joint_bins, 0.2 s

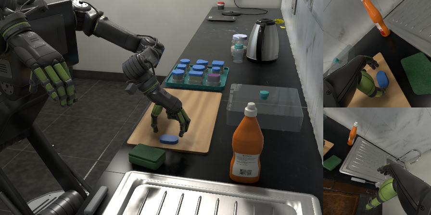R joints 76 67 -40 114 75 -99 38, 451 -331 290, 0 0 -100, 100 0 0, 96, tips 15 -12 123, 21 106 124, 4 106 125, -13 107 122, -28 104 102. L joints 67 14 -74 89 30 -95 81, 550 21 49, -1 1 -100, -96 -27 0, 67, tips 15 -6 124, 23 -88 125, 7 -87 125, -10 -40 66, -22 -39 59. Torso joints 389. Base. Camera 1033 -844 602, -46 78 -43, 87 50 -1

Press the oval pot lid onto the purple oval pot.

128 128 128 128 128 128 128 255 128 128 128 128 128 128 128 128 128 128 128 128 128 128 128 128 128 128 129 128 128 128 178 128 128 128 128 128 128 128 128 128 128 128 128 128 128 128 128 128 128 128
